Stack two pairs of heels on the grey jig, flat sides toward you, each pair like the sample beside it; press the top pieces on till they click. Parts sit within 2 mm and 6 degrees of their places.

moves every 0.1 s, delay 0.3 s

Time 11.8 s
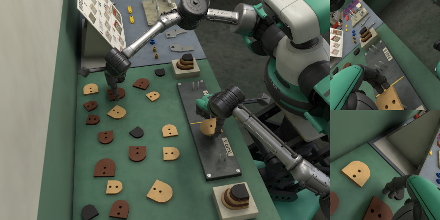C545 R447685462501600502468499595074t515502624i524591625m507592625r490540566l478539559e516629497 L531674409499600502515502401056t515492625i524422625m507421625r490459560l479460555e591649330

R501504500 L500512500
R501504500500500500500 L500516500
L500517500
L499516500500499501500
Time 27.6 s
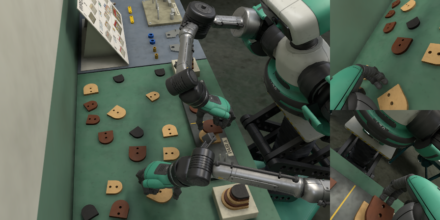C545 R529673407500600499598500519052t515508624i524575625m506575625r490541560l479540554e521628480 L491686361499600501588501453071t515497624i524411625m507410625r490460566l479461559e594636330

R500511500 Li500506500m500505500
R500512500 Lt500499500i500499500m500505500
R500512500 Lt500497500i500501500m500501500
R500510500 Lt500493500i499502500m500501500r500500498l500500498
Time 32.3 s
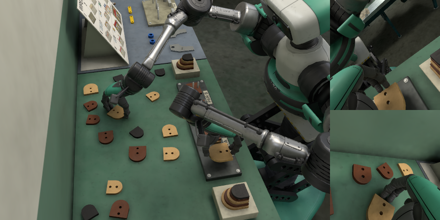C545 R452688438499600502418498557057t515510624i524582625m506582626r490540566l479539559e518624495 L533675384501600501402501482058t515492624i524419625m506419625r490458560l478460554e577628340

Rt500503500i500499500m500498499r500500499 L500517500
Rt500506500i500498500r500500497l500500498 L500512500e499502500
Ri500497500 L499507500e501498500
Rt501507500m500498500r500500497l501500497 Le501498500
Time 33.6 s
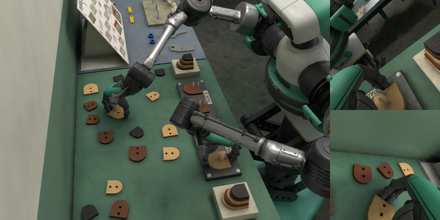C545 R453688438499600501418499557052t515511624i524578626m506578625r490540561l478540555e518625495 L533684384501600501402501482059t515492624i524419625m506419625r490458560l478460554e576631340

R515477505500515500500 L491465503500486500500t500502500i500495500m500496500r500500502l500500502
R521482508500522500500 L483472504500474500500t500499500r500501504l501501503e499489505
R526487510500527499500 L475484505500464500500t500499500m500498500r500501504l501502503e498493504
R530492511500531499500 L471494506500458500500r500501503l500501503e501496501
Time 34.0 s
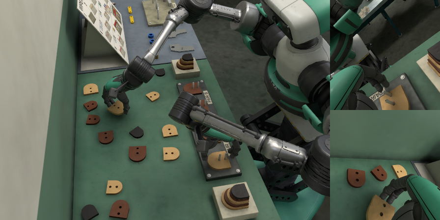C545 R455680439498600501422498563052t515512624i524578626m506578626r490541561l478540555e519620495 L532675384501600501403501476065t515495624i524416625m506415625r490458560l478460554e577628341

R532494512501533499500 L470499506500457500500l500500502e501500499
R532494513501533500500 L470499506500457501500r500500502e505499497
R533496513500533499500e501498500 L471500506500456501500e507500495
R532496514500533499500e504491501 L470500506500456501500e509499495
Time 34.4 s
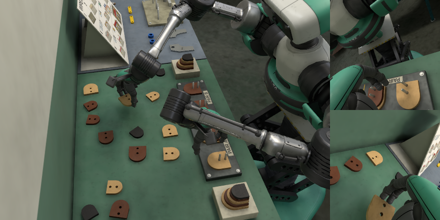C545 R464675442499600501448499585052t515512624i524578626m506578626r490541561l478540555e520619493 L523669386501600501423501437067t515494624i524413625m506413625r490459564l479461558e576626342

R532495513500533499500e508484501 L469500506501457501500e510497495
R533494513500534499500e509482503 L470500506501457501500e510495496
R533494513500534499500e508484507 L471499506500456501500e510492497
R532495513500534499500e505488513 L470499506500456501500e509489500
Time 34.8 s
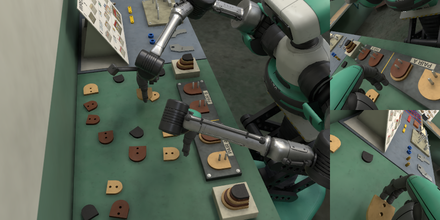C545 R477673447499600501492499600052t515512624i524578626m506578626r490541561l478540555e521616493 L510669388501600500474500403067t515494624i524412625m506413625r490459566l479461559e578625341

R532495513500533499500e503491519 L470500506500456501500e507485503
R532495514500533499500e503492524 L470500507500457501500e504481507
R532495514500534499500e504491527 L470500508499457502500e499481511
R533495513499534499500e506491530 L470500507499456502500e494483514
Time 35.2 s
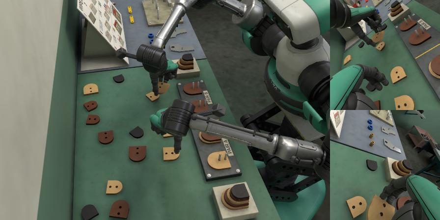C545 R491671452499600501539499592052t515512624i524578626m506578626r490541561l478540555e525609497 L498669390501600501536500407067t515494624i524412625m506413625r490459566l479461559e581622340

R532495513499533499500e509491532 L470501507500456502500e488487516
R531497512500532499500e507497537 L471506507500457502500e482491520
R529499511500530499500e502508541 L472512507499460501500e477495522
R524504510499525498500e499515539 L479525505499471501500e477501518
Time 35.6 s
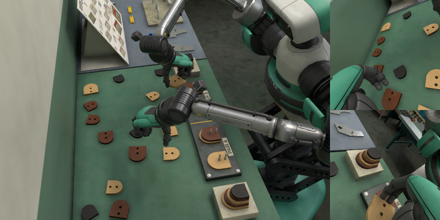C545 R504669457500600501577500564052t515512624i524578626m506578626r490541561l478540555e527605507 L485669393500600500584500445067t515494624i524412625m506413625r490459566l479461559e580614344

R518508508499520499500e498516532 L488536504499483501500e483505513
R512510504500513499500 L495535501
R507509501500506499500t499506499r500501499l501500499 L499525500500498501500
R503506500 L501513499
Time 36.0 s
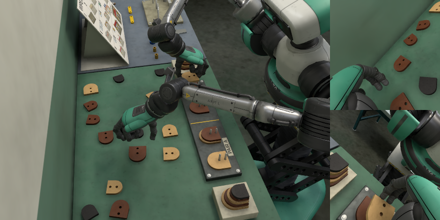C545 R516669462500600500596500528052t515512624i524578626m506578626r490541561l478540555e528607523 L474674395500600500600500496067t515494624i524412625m506413625r490459566l479461559e572613352

L501505500e499504498
R500500501 Le499504498
hold
hold
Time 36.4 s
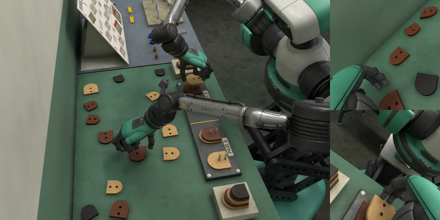C545 R519673463501600500599499517052t515512624i524578626m506578626r490541560l479540554e528610528 L473685395499600500600501502067t515494624i524412625m506413625r490459566l479461559e569615354

hold
hold
R500501499499501500500t501506500i499497499 L501505499t500494500i499506500m500505500
R500503499499502499500 L501510498
R500505500 L500512498t500495500i500505500m500505500
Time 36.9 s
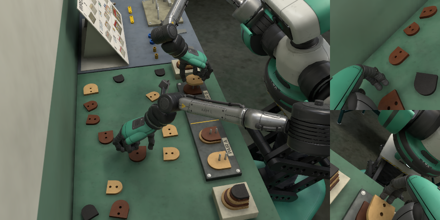C545 R519673463501600500599499517052t514512624i524578626m506579626r490541560l479540554e528610528 L473685396499600500600501502067t515494624i524412625m506413625r490459566l479461559e569616353

R500507500 L500508499t500496500i500505500m500505500
R500509500 L500505500t500496500i500505500m500505500
R500512500 Li500505500m500505500
R500513500 L500505500t500495500i500505500m500505500
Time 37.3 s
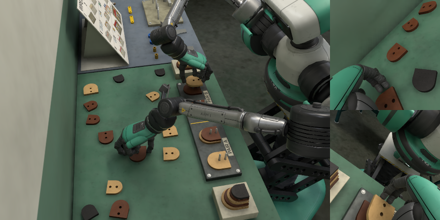C545 R519675463502600499599498515052t515512624i523578625m506578626r490541560l479540554e528611528 L473689395499600500600501502056t515489624i524419625m506418625r490459566l479461559e568617353

R500512500 Lt500499500i500501500m500501500
R500509499 Lt501494500i500501500m500501499r500500498l500500499
R500506499 Lr500500497l500500498
Lt501493500i500502500m500502500l500500497
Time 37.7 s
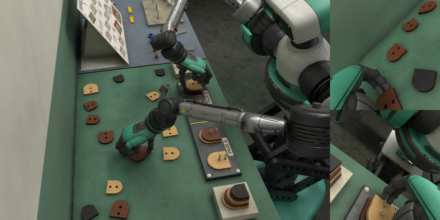C545 R519679463502600499599498515052t515511624i523578625m506578626r490541560l479540554e527612528 L473689395499600500600501502050t515489624i524424625m506423626r490459566l479461559e568618353

Lr500500497
R499500500 Lr500500497l501499498
hold
Rt500505500i500498500
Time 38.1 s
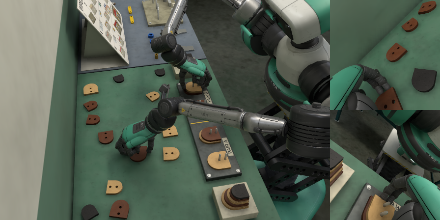C545 R519682463502600499599498515052t515511624i523578625m506578625r490541560l479540554e526613528 L473689395499600500600501502050t515488624i524423625m506423625r490460563l479461557e568618353

Rt500501500i500499500m500499500 L500502499m500503499r499499499l500499499
R500498500t500499500i500501500m500501500 L500499500
R500491500t500499500i500501500 L500493500
R499482500500499500500t500498500i500502500m500502500 L501486500
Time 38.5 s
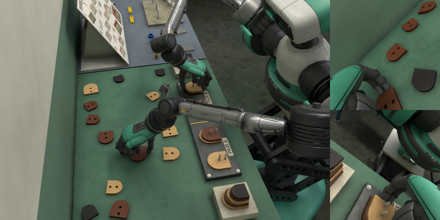C545 R519682463502600499599498515052t515511624i524578625m506578625r490541560l479540554e526614528 L473689395499600500600501502050t515488624i524423626m507423626r490459561l479460555e568618353

R492471500500494501500t500497500i500503500m500503500 L506480499500503500500
R483465500500486501500t500494500i500508500m500508500r500500502l500500502e502488485 L512479499500507500500e513493492
R468472500500474501500t500496500r500500503l500500503 L519480497500512500500e519495486
R454485500500463502500t500499500i500505500m500505500r500500503 L526482495500517500500
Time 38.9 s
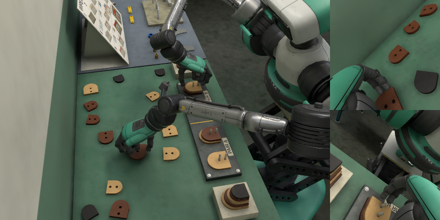C545 R518677463502600499599498516056t515509624i524580625m506580626r490541560l479540554e527613528 L473685395499600500600501502050t515488624i524423626m507423625r490459560l479459554e569617352

R446496499500457502500e493498458 L532486493500522500500
R445500499500456502500r500500502l500500502e502488456 L537489492500525500500
R445499500499456502500e504489462 L541490492501526499500
R445499501499455503500r500500502e499499473 L543491493501527499500
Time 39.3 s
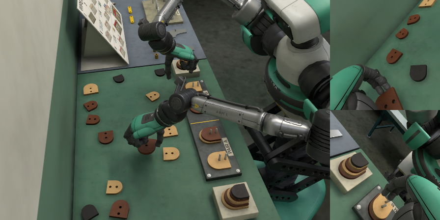C545 R503667463501600498584500554067t515505624i524587625m506587626r490541563l479540557e525610519 L482677394499600500598501482050t515488624i524423626m507423625r490459560l479459554e576616347

R444500501499455503500r500499501l500499501e497505483 L543493494500528499500
R444502501499455502500r500499501e496507490 L542494494500528499500
R444501501499455502500e496506495 L542493493501528499500
R444500501498455502500e495506499 L542493493501528499500
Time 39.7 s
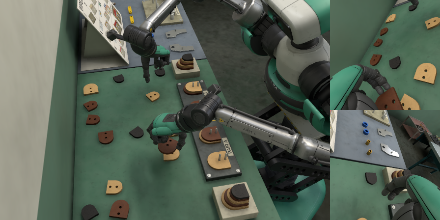C545 R480667463501600496536503593067t515506624i524588625m506588626r490541565l478540559e525608504 L499673391498600501585502447050t515488624i524423626m507423625r490459560l479459554e590622335

R444500501498456501500e495508502 L543494493500528499500
R443501501498456501500 L541495493500527499500
R444507501498456501500e489519507 L537498494500525498500
R447514501499459501500e488525507 L533501495500522498500
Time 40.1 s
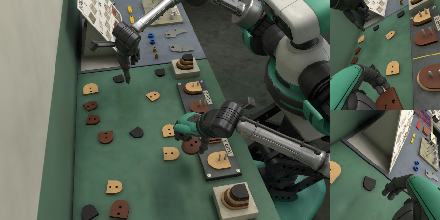C545 R458667463503600494474506596067t515506624i524588625m506588626r490540566l478539559e523611501 L516671388499600502558502419050t515488624i524423626m507423625r490459560l479459554e601630329

R461527501499470501500 L526504496500517498500
R477536501499482501500 L519507497500513499500
R491534500 L512509498500508499500
R497525500 L506508499
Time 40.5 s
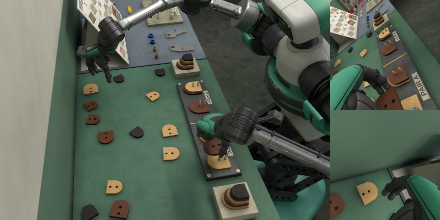C545 R436671464508600496425509565067t515506624i524588625m506588626r490540566l478539559e519619502 L531670386499600502528502404050t515488624i524423626m507423625r490459560l479459554e609634327

R500513500 L502505500500501499500
L501502500
hold
hold
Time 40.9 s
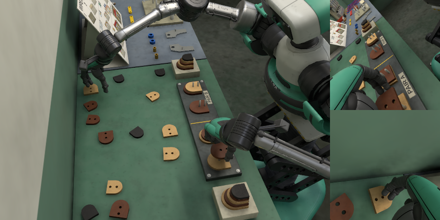C545 R432683464508600496419509557067t515506624i524588625m506588626r490540566l478539559e517625504 L535673385501600502519502402050t515488624i524423626m507423625r490459560l479459554e611636327

R500503500500499500500 L500501499500501499500
R499505500 L500503499501502499500
R499506501 L500505499
R501505500 L500507499500501500500
R507503498 L500510500
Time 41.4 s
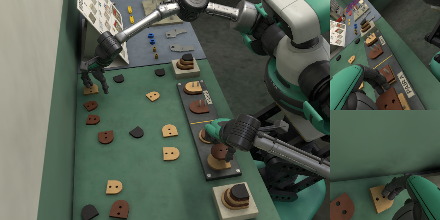C545 R432684464508600496418509557067t515506624i524588625m506588626r490540566l478539559e517626504 L535674385501600502518502402050t515488624i524423626m507423625r490459560l479459554e611636327

R514503496 L500512501
R519503495 L500512500
R523502494 L500512500
R526502493m500498500 L500509500
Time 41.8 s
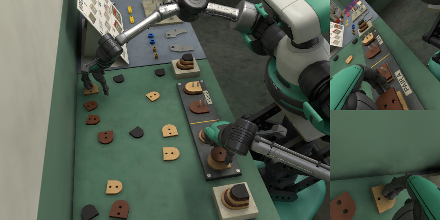C545 R433685464507600496418508557067t515506624i524588625m506589625r490540566l478539559e517626505 L535677385502600503516502401050t515488624i524423626m507423625r490459560l479459554e610637327

R528502493 L500505500
R528502493 L500502500
R528502493m500498501
R527502493
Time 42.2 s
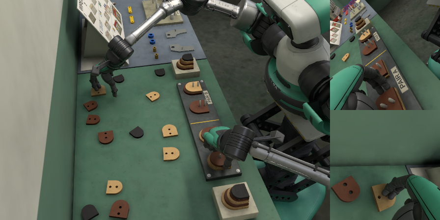C545 R441685461507600496418508557068t515506624i524588625m506589625r490540566l478539559e518622510 L535682385502600503516502401050t515488624i524423626m507423625r490459560l479459554e611639326

R525502493e505491505
R521502494
R517502495500501499500
R509497498500505500500
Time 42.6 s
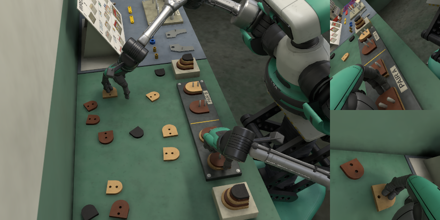C545 R452685458507600496418508557067t515506624i524588625m507588625r490540566l478539559e520618514 L535682385502600503516502401050t515488624i524423626m507423625r490459560l479459554e611639326

R500493502500512500500
R490493507502524502500
R485497510504534503500m500501500
R485501510504537503500
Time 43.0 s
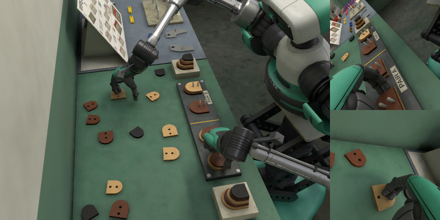C545 R459685457506600496420507559067t515506624i524588625m507587626r490540566l478539559e521616514 L535682385502600503516502401050t515488624i524423626m507423625r490459560l479459554e611639326

R486503509504534502500
R490504507504525501500 Lt499494499i499503499m500502500
R493504504503515501500e496518483
R497502502501507501500
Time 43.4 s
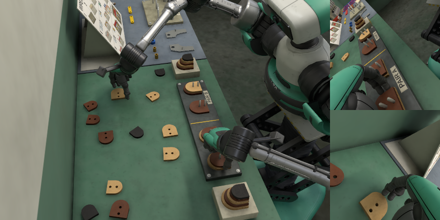C545 R454683460501600498451502587067t515506624i524588625m506587626r490540566l478539559e519619503 L535682385502600503516502401050t515488624i524423626m507423625r490459560l479459554e611639326

hold
hold
hold
R500504501500504500500t500503500i500496500m500497499
